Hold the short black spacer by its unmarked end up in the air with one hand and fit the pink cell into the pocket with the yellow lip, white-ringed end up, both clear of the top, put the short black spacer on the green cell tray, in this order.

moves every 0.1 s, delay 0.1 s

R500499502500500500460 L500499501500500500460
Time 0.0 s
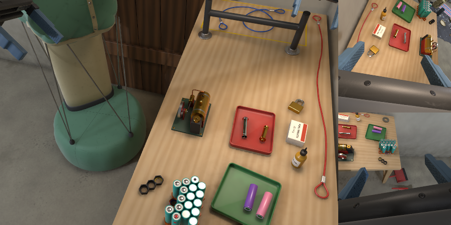C550 R444591363568559457477461411110e313635359 L608628438469559426405481524110e517558429

R503504500501499500460 L498501494498501500460e501494503
R507512498502499501460 L494505483494502500460e501479511
R513522495503498502465 L488509470490503500460e501466519
R517529494504497502500 L484513459488503499463e503462524
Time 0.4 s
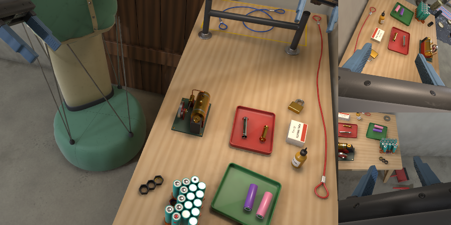C550 R446595362568561459479463410070e313637359 L607630433468555423405482527074e517554431

R520534492505496503500 L481515450488503499500e504467523
R521538490505496503500 L479516445490502499500e500486509
R522539490505496503500 L479517443493501499500e491505492
R521539489505497503500 L479517443496501499500
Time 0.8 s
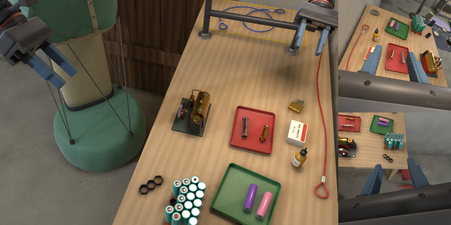C550 R454610358567566467485468406048e316644360 L598636412465543417406488533048e517540440

R521537489505496503500 L479518444499500499500e477525474
R522537490505496503500 L478518444502499500500e471529470
R522538491505496503500 L478520444506498499500e468528472
R521536491505497503500 L480519447509498499500
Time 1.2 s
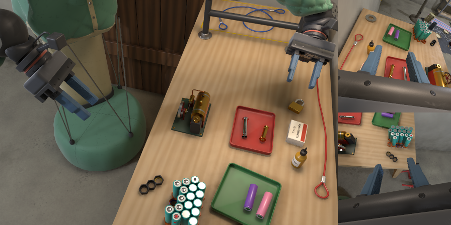C550 R463627353566571476492475403048e320653361 L589644388465543417406488533048e506547431

R522538491505497504500 L479521446511499499500
R522537490505497504500 L480522447513499498500
R521539490505496504500 L480523447514500497500e478523483
R521540490505496504500 L480523448514502496500e482524485
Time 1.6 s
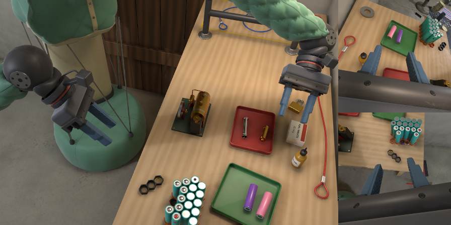C550 R472643348563576485497482402048e326659361 L581654365467558425406485530048e493555422

R521541491505497504500 L480523448513504494500e489525487
R521542491506497504500 L479527450512506492500e494527488
R519543491506497504500 L481526452510509491500e502524491
R517539492505497503500 L484525458508510490500e507526491
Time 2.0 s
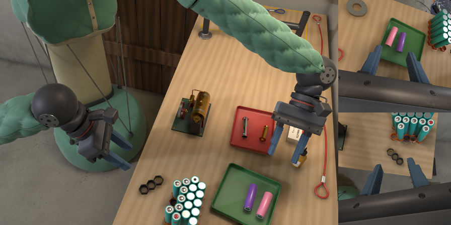C550 R480661343559581495503491400048e333666362 L572665343468573439407488534048e485562418

R514535494505497503500 L487523465505511490500e508527492
R511529497504498503500 L489520473503510491500e505530491
R507521498503499502500 L493515483501508493500e505529491
R505514499502499501500 L495509489500506495500e505524493
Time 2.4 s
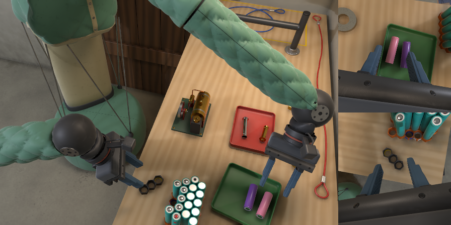C550 R486675340555583502507498400048e339671364 L567675329470581450412497547048e485569415

R503507500501499501500 L497505495500504497500e507518496
R502502501
hold
hold
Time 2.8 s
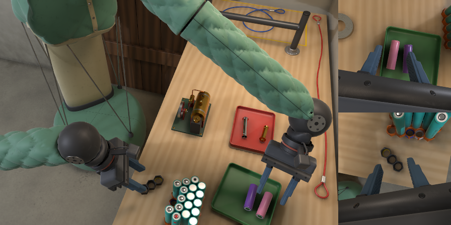C550 R487679340555584504508500400048e340672364 L565677327471582451414500551048e485573414

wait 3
R501497502 L501497502
hold
R500497502
hold
hold
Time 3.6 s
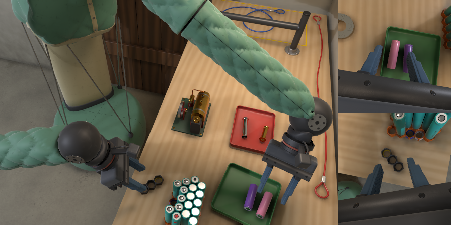C550 R487679340555584504508500400048e340672364 L566677327471582451414500551048e485573414

R501504500500500500489 L497503501500500500477
R501509499500499500500 L494508500
R500512500 L495512500
R500511500 L498512500
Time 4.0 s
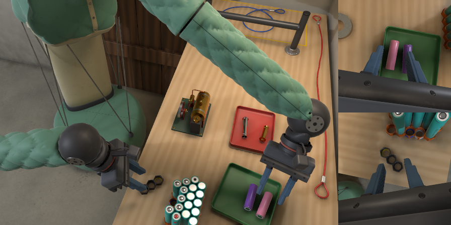C550 R487681340555584505509500400037e340673365 L564678326471582451414500551032e484574413

R500512501 L500512502
R501512502 L501512502
R500512502 L501512502
R500512501 L500512501e512516498
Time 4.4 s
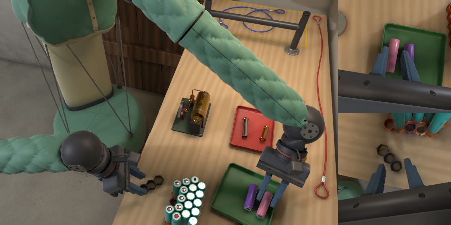C550 R487686339555584505509500400037e339675366 L564684326471582451414500551025e485577413

R500510501 L500510501
R500507501 L500507501
L500504502
R500500501
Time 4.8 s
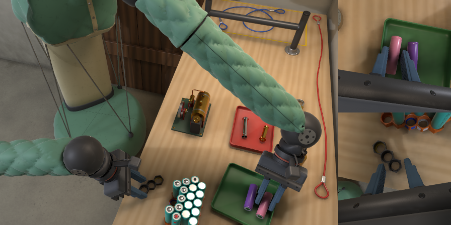C550 R487691339555584505509500400037e339677367 L564689326471582451414500551025e486579412

hold
hold
R501499502500500500463 L500498501500501500475
hold
L500499501500500500500
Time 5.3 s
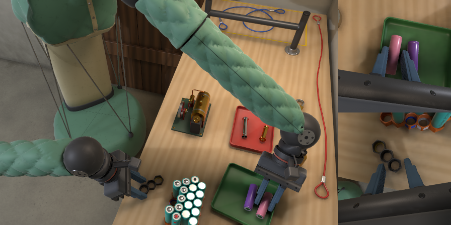C550 R487691339555584505509500400026e339677367 L564689326470582452415500552020e486580412

hold
hold
hold
R500487502 L501491502
R502474503 L501481503500499501500
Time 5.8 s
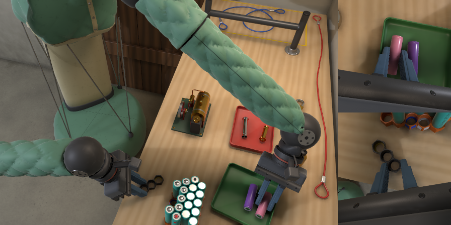C550 R487691339555584505509500400024e339677367 L564689326471582451414500552020e486580412

R507458504500499500500 L502466504498496505500
R514449505501496499500 L503455507495491510500e512480508
R524445506504492497500 L506446511492486516500e519469513
R533448507506488495500 L509443514490481520500e521466516
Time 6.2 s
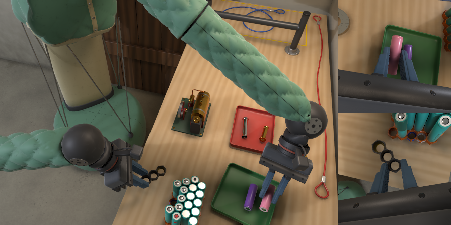C550 R490677340555583507512501401024e343671363 L565678327468579447411495546020e486572414

R541454507506485494500 L512444515488479521500e520465518
R545460506506484493500 L513445516486478520500e518465520
R552462505507483493500 L515444519483478517500e512465520
R555466505507484494500 L516445521481479514500e504474515
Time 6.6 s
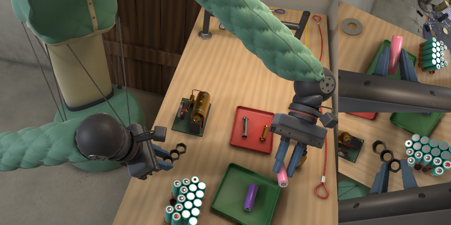C550 R505658342558577525531507405024e362665360 L569655333468559426406475521020e491553423

R562468505506485495500 L517445522478482509500e501480511
R564472504505488497500 L517448523476486504500e502487508
R567475503503491499500 L516451523473492499500e510495506
R566478502502494500500 L515456521471497495500e519504503
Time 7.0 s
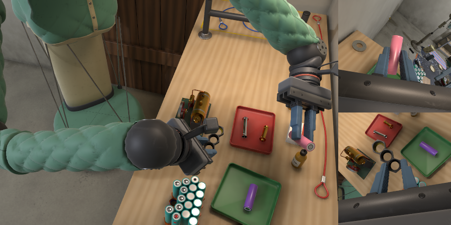C550 R530646343555570545552514416024e391656360 L576633341483530406406465506020e489540430

R566480502501497501500 L512460519469503492500e529512500
R563481501500499502500 L509466517469507491500e535520497
R554483500499501502500 L504475513473509491500e536526494
R547483500499501502500 L501483509476510492500e534530492
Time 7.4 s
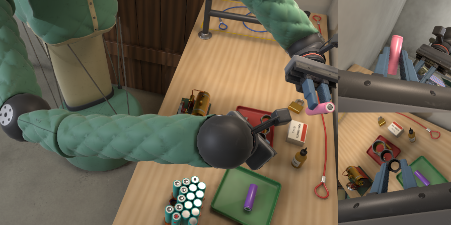C550 R557638343551569551557517420024e420640367 L581617349483491402404478519020e496540432

R534486499499502502500 L497491503482509494500e528531491
R526486501 L495497500487507496500e522530491
R514490500 L495500498493504497500
R508491501 L496501497
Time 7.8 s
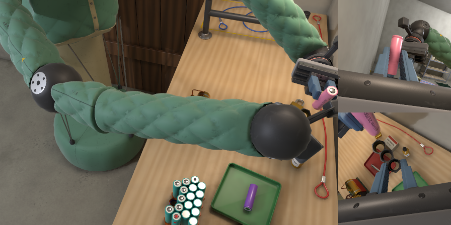C550 R574632343550571551556518419024e438625376 L582613351470468410406493534020e505547430

R503495501
hold
hold
hold
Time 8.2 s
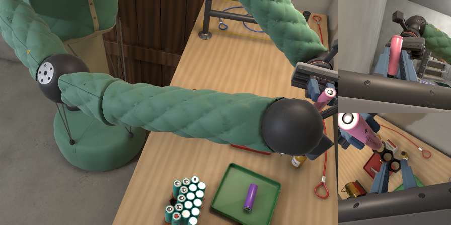C550 R577630343550571550556518419024e441621378 L581614350468466412407496535020e506549429

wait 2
L496498500
hold
L496498500
hold
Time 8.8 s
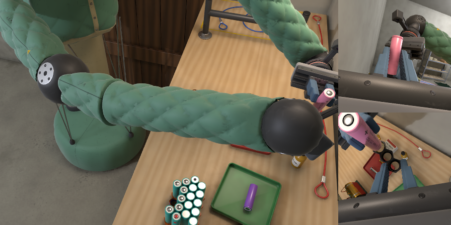C550 R577630343550571550556518419024e441621378 L581614350468466412407496535020e505549429

hold
hold
L500501501500500501500
L500504502
L500505502
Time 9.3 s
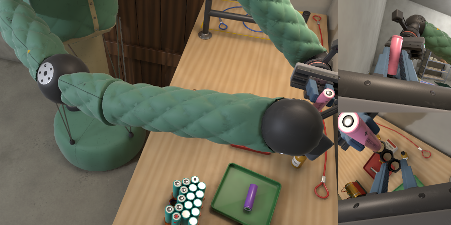C550 R577630343550571550556518419024e441621378 L581615350468466412407495535020e505549429

L499503502
L499502502
L499501502
L498501501
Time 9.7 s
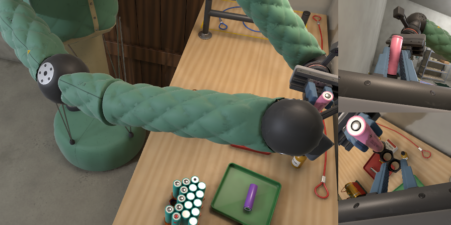C550 R577631343550571550556518419024e441621378 L581617350468466412407495535020e506550429

L498501501
L498501501
L499501502
hold
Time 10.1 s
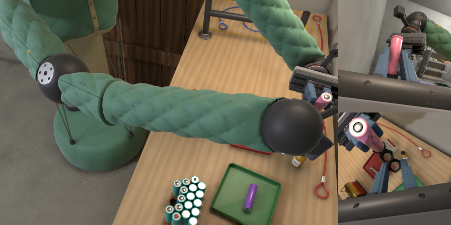C550 R577631343550571550556518419024e441621378 L581618351468466412407495535020e507551428

R498496501501500500500
hold
L498499501
L498499501501500500516
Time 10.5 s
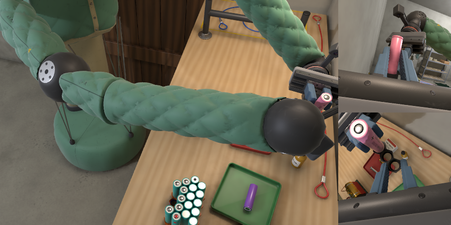C550 R577631343549572550556518419024e442620378 L581618351468465412407495535020e507551428

hold
hold
hold
L498498500501500501540
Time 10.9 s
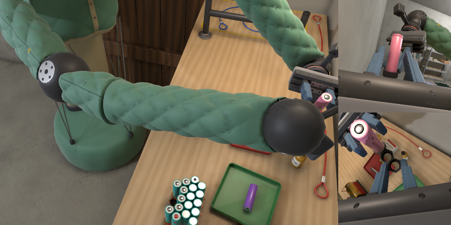C550 R577630343549571550556518419024e442621378 L581619351469466411407494535036e507551428

L499498500505500506540e502507497
L499498499511501514540e499502498
L499498498517502523529e496495501
L499499497523503531500e495491503
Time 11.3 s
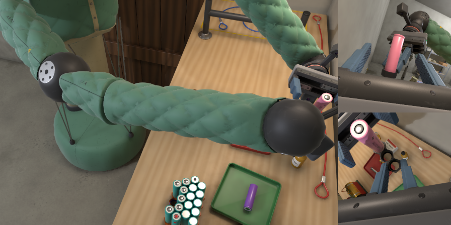C550 R577630343549571550556518419024e442621378 L582619351471470409408483535097e505550429

L499500498526503535500
L498500498527502535500e493491503
L498501499527502535500e487500496
L497501498526502533500
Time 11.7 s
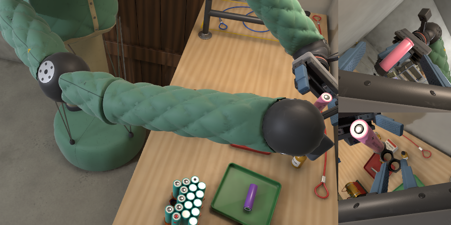C550 R577630343549571550556518419024e442620378 L582619350477491403430433523105e500541432

L498500499525502532500e494507494
L497499500524502532500e498509493
L496501500521502529500
L497498501517502523500
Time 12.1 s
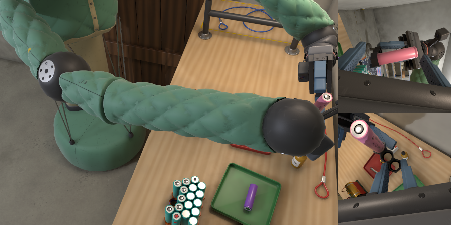C550 R577630343549571550556518419024e442620378 L581621349472515405470405494105e494540431

L498498502513501516500
L498498501508501510460
L497498499504501505460
L496499498501500502460
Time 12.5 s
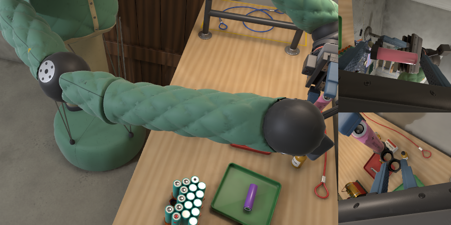C550 R577630343549571550556518419024e442620378 L581620349465525410494403476105e496538433

L497499498500500500460
L498498499500500500460
L498497500500500499460
L498497500500500499460
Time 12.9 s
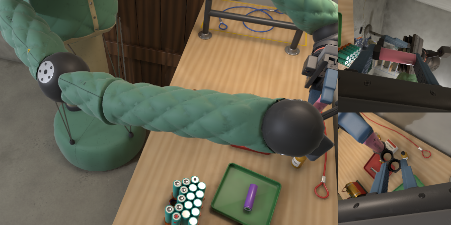C550 R577630343550571550555519419024e442620378 L580621348465525410496403474071e496538433

L498497500499500500460
hold
hold
hold
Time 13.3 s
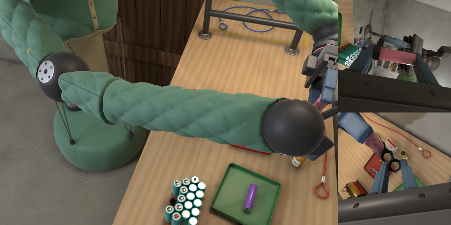C550 R577630343550571550556519419024e442620378 L580621348465525410496403475071e496538433

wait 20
L498497500500500499521
hold
hold
L498498500
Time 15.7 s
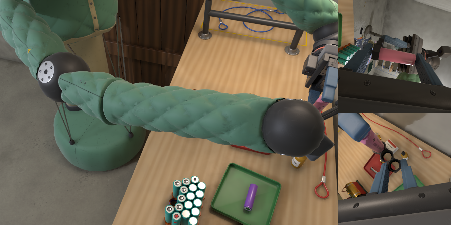C550 R577630343549571550556519419024e442621378 L580621348465526410495403474091e496538433

hold
hold
R497498501 L502495510
R496499502500502500500 L508489526
R492504502499507501500 L511486533
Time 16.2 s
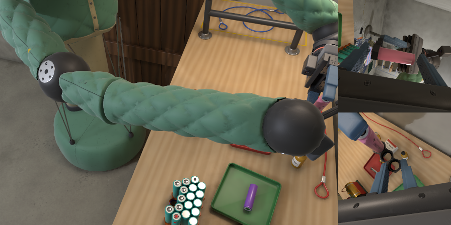C550 R577631343549571550556518419024e442620378 L581621349465525410495403475092e496537433

R486511503497514502500 L508487527
R481516502497520502500 L505491518
R479519502497524503500 L504491513
R480519502497525503500e468529486 L503492513
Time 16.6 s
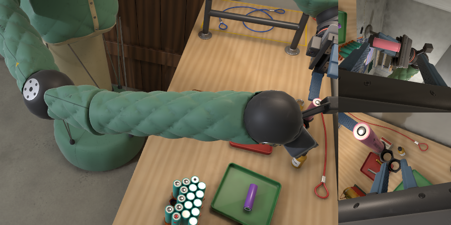C550 R572635344555574538539517410024e430631371 L585616360465525410495403475092e498534436

R481520504496525503500e471525489 L504492514
R480521504496525504500e474520491 L504493513
R480521503496525504500e478515493 L501495507
R479525502496525504500e481515495 L499497503
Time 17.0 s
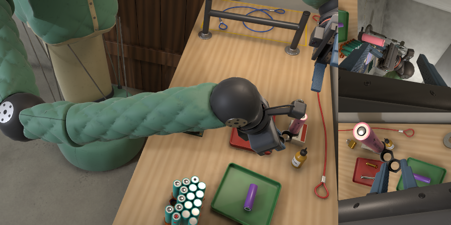C550 R564645345560579509499512401024e412642363 L587613366465525410495403475092e500531439

R479528501496526504500
R479532501496526504500
R478539502496527505500
R479545503496525504500
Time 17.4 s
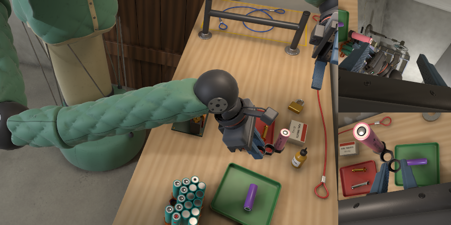C550 R557656345555582485466506406024e405646362 L587613366465525410495403475092e500532439

R483545503497518503500
R487543502498510502500
R492534502499504501500 L498498500
R495527502
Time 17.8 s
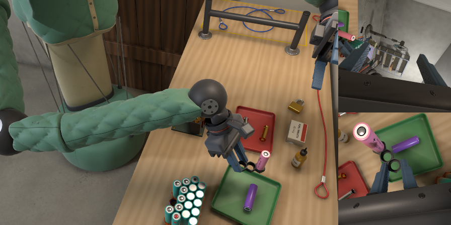C550 R550675346545583468442500418024e401655363 L587613366465525410495403475092e500532439

R498517501
R498510501
R499504501
hold
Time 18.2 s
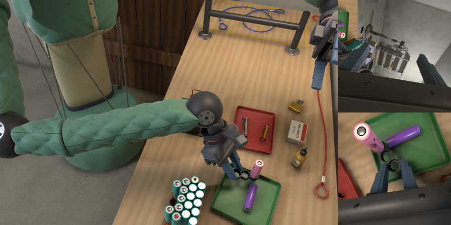C550 R549685347544584467442499419024e400659364 L587613366465525410495403475092e500532439

hold
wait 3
R498497500 L499498501
R497497500
hold
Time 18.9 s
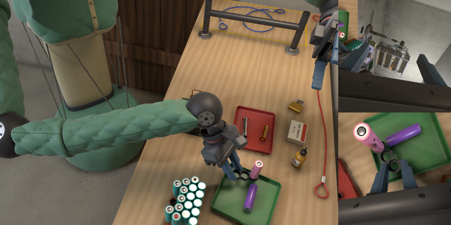C550 R549685347544584467442499419024e400659364 L587613366465525410495403475092e500532439

hold
hold
R500504501
R501509501
R500511501
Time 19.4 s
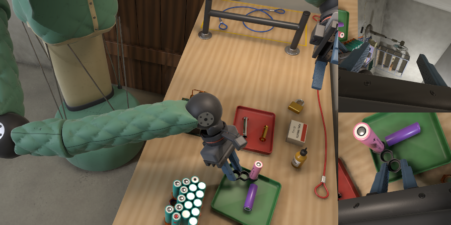C550 R549686347544584467442499419024e400659364 L587613366465525410495403475092e500532439

R499508500
R499505500
R499502501
R499500501
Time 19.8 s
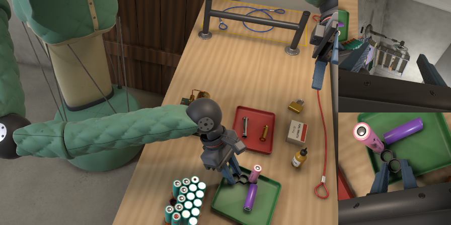C550 R549690346544584467442499419024e400661365 L587613366465525410495403475092e500532439

hold
hold
R499499501500501500510
R499499501500501500507
R499499501500500500500
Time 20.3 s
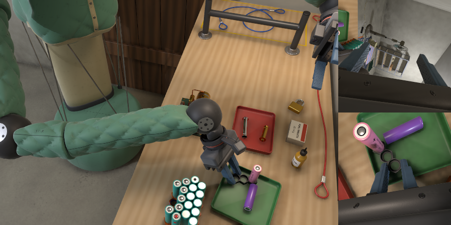C550 R549690347544583467441499419024e400662365 L587613366465525410495403475092e500532439

hold
R498496501
R497491502
R495482503
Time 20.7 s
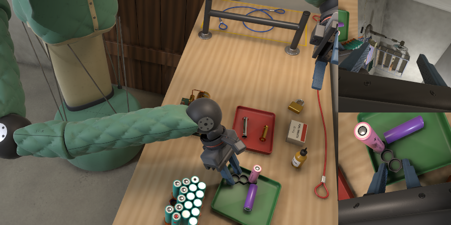C550 R549690347544583467441499419031e400662365 L587613366465525410495403475092e500532439

R492472505
R490464506
R490459507
R490462507
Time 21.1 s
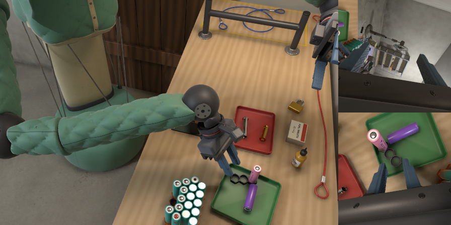C550 R546679349544583467441499419031e398658363 L587613366465525410495403475092e500532439

R492469506
R494479503
R497489502
hold
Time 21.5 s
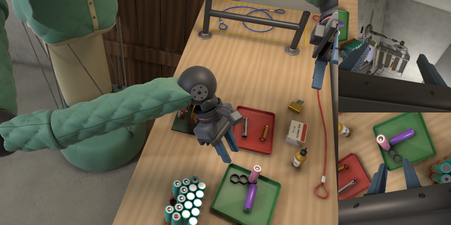C550 R543668351544583467441499419031e397652361 L587613366465525410495403475092e500532439

hold
hold
hold
hold
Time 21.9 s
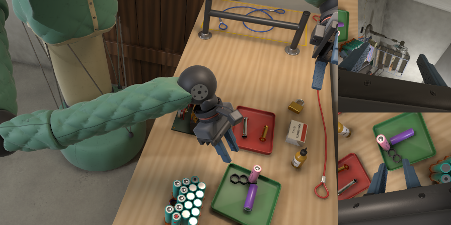C550 R544668351544584467441499419031e397652361 L587613366465525410495403475092e500532439

hold
hold
hold
hold
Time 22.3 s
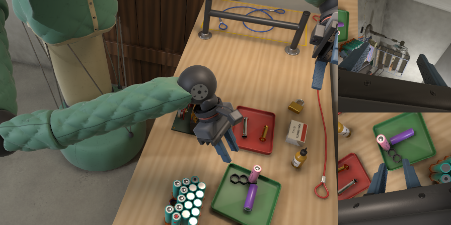C550 R544668351544583467441499419031e397652361 L587613366465525410495403475092e500532439

done
